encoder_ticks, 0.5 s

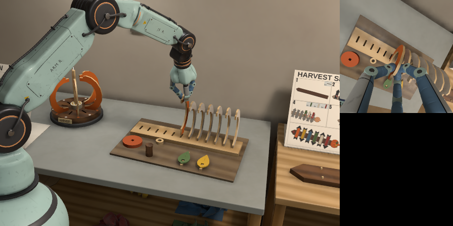R joints 32 42 71 15 47 54, 589 -334 193, 30 -2 -95, -8 -100 0, 1, tips 0 -9 146, 5 6 145, -5 6 144. Torso joints 307. Base. Camera -773 -615 831, 87 21 -45, 25 -97 3
2417,2531,2858,2216,2585,2662,1,0,-9,146,5,6,145,-5,6,144,307,0,0,2048

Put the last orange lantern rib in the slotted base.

2396,2497,2861,2220,2635,2635,36,0,20,125,-26,-15,113,25,-15,113,307,0,0,2048
